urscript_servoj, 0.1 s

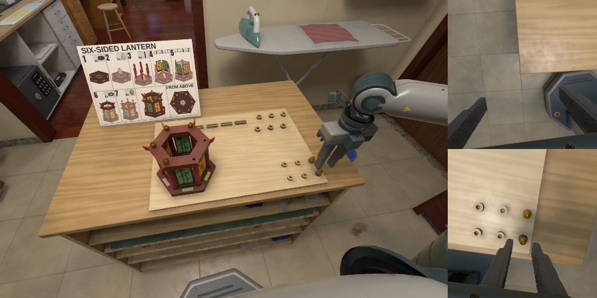R joints 77 82 -84 133 -96 86 -124, 397 -418 72, 0 0 -100, -8 -100 0, 34. L joints -10 113 14 127 110 -79 40, 409 442 229, 0 0 -100, 0 -100 0, 128. Torso joints 660. Base. Head -14 50. Camera 127 -19 580, 62 -16 -77, -25 -97 0
servoj([1.3436, 1.4309, -1.4671, 2.3239, -1.6772, 1.5036, -2.1631]) # right
rq_move(188) # right
servoj([-0.1747, 1.9659, 0.2480, 2.2132, 1.9204, -1.3852, 0.6947]) # left
rq_move(0) # left
set_torso([0.660])
set_base([0.000, 0.000, 0.0000])
set_head([-0.2495, 0.8786])

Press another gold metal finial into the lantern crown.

servoj([1.3391, 1.4357, -1.4692, 2.3242, -1.6848, 1.5007, -2.1665]) # right
set_base([0.000, 0.000, 0.0001])
